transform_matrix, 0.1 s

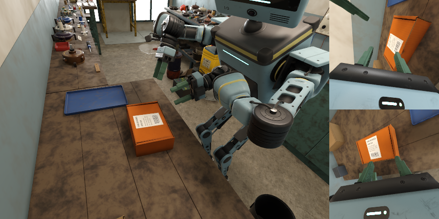R 532 -52 209, 41 30 -86, -11 -92 -37, 60. L 497 58 169, 94 -9 -34, -34 4 -94, 60. Base. Camera 800 556 574, -36 -68 -64, -91 41 7
right matrix: 0.906 -0.106 0.410 0.532 -0.243 -0.923 0.299 -0.052 0.347 -0.370 -0.862 0.209; gripper: 0.060
left matrix: -0.103 -0.337 0.936 0.497 -0.995 0.041 -0.095 0.058 -0.006 -0.941 -0.339 0.169; gripper: 0.060
base: 0.000 0.000 0.000

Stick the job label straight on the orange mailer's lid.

done
